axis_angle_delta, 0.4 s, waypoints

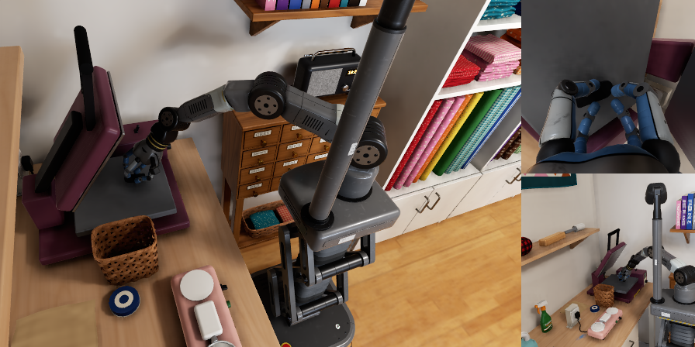R 297 569 147, 4 60 -80, 74 51 43, 26, tips 0 -25 123, 15 0 119, 0 15 119, -27 0 123. Camera -476 576 925, 61 -35 -71, -39 -91 12

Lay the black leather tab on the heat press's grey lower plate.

position: 0.4 2.0 -2.4; rotation: -0.09 0.09 -0.99 1.6; gripper: 1.2; thumb: 0.0 0.7 -0.3; index: 0.3 0.0 0.1; middle: 0.0 0.2 0.1; ring: 1.0 0.0 -0.4
